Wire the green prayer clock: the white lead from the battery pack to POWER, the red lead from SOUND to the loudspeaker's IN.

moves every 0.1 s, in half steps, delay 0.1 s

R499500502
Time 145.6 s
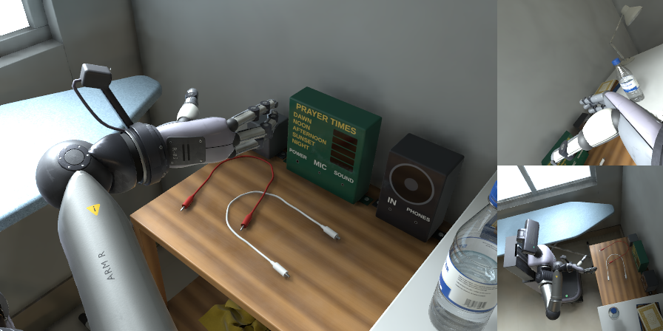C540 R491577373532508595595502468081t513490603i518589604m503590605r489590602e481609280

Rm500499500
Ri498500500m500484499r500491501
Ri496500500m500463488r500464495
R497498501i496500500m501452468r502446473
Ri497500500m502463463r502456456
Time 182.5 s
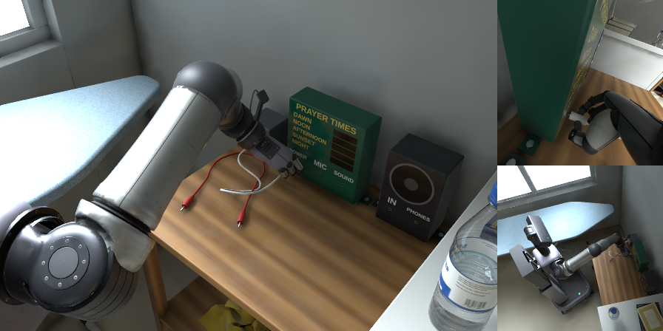C540 R520669453538587533565500424000t513531590i516548592m505537553r492536547e481588397

R500494506500500500500r500500499
R502494512i505480486
R505494515
R510494519
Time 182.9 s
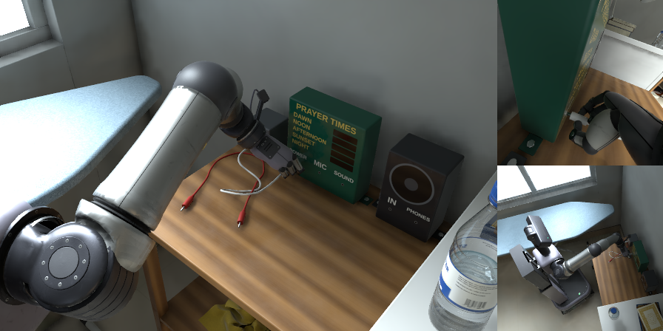C540 R520669453538587532565500424000t513531589i515548591m505537553r492536547e481588397

R513496522
R514496525
hold
R508496518
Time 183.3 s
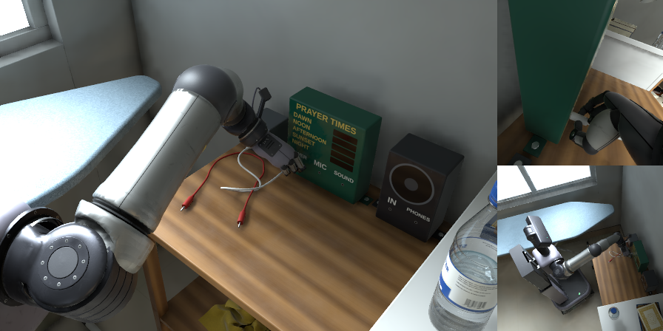C540 R521669454538587532565500424000t512532589i515549592m505538553r492536546e481590398

R504496512
R502496507
R497496501
R497496497
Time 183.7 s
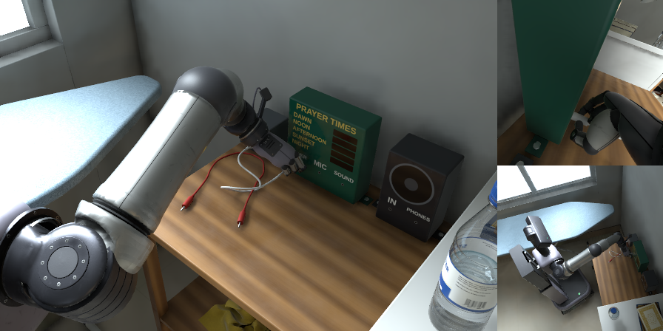C540 R521669455538587532565500424000t512532589i515549592m505538553r492536547e481591398

R497494497
R496494499
hold
hold
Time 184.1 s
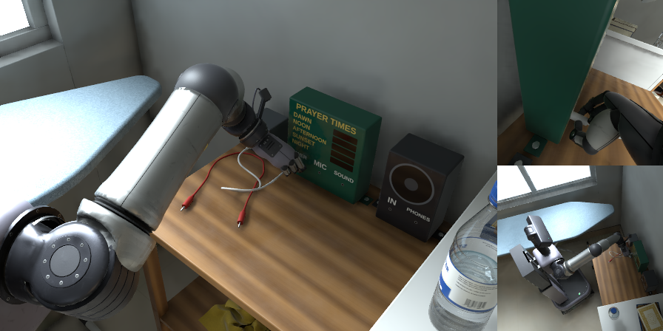C540 R521669454538587532565500424000t513532589i515549592m505537553r492536546e481589397

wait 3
Rt504517490i504482487r500500501
Rt503507497i502493494m500499504r500499504
Rt501492501i499507499m500500505r500498507
Rt501487502i498512499m500498507r500499506
Rt502486502i498512500m500500505r500499506
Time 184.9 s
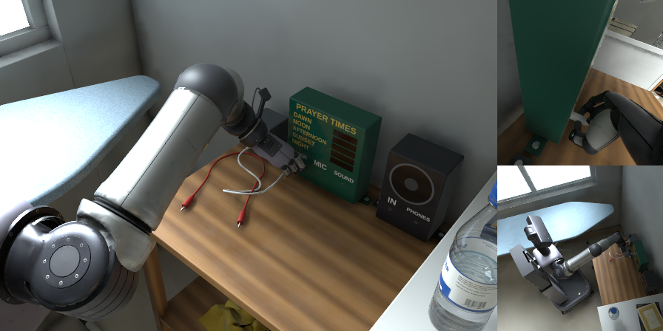C540 R521669454538587533565500424003t513529590i515552591m505537557r492534551e481589397

Rt501490501i499508500m500500505r500500506
Rt500497499i499502500m500500503
Ri500499500m500500503
R494488493m499501503
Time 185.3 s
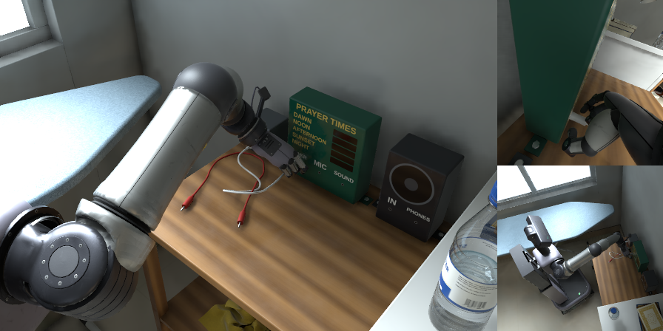C540 R520668454538587533565500424019t514517591i514562591m506536561r492534557e481589397

R485462483
R466438465501510503500r500500499
R442422445500526504500m500500499r500500498
R421432428500548506500
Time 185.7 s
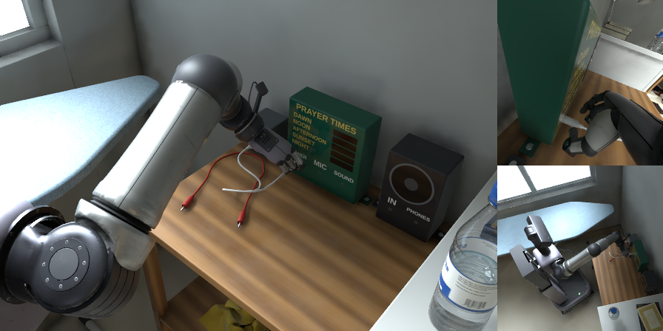C540 R518663451538587532563501423018t514518590i514561591m505537564r492534557e481585395

R409456421499566508500e477460487
R403478419501580509500
R402492421503588510500
R406498427503590510500
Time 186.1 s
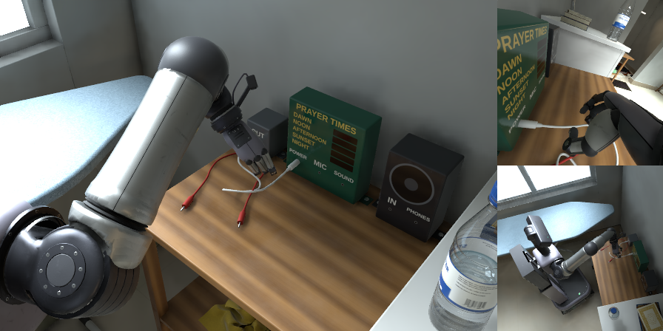C540 R504656438543588518533504406018t514518590i514561591m505537563r492534556e479577392

R416500435503592508500
R428504448504592506500
R440506461506592502500
R456508476504592500500
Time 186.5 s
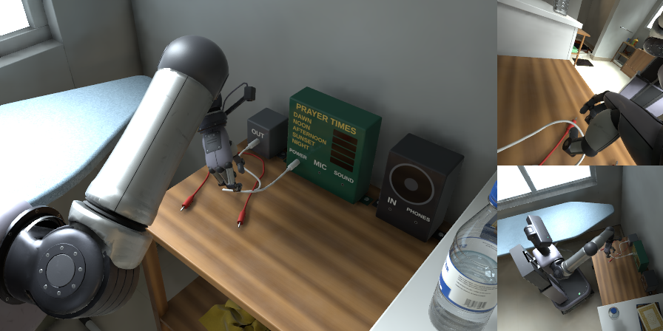C540 R492656428544590499484507402018t514518590i514561591m505537563r492534556e479576391

R469510492503590497500
R483512506502590494500e539546505
R493512517499590491500e548558504
R503512525497588490500e554568500
